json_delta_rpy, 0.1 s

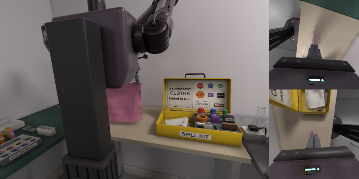R 349 -75 292, 0 -20 -98, -100 -3 0, 3. L 333 159 288, 1 -2 -100, 100 8 1, 3. Base. Camera -511 -298 450, 94 27 -22, 27 -96 -5

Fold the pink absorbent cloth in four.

{"right": {"position": {"x": -0.4, "y": -0.1, "z": -0.9}, "rotation": {"roll": 0.0, "pitch": 0.1, "yaw": 0.6}, "grip": 0.00}, "left": {"grip": 0.00}}
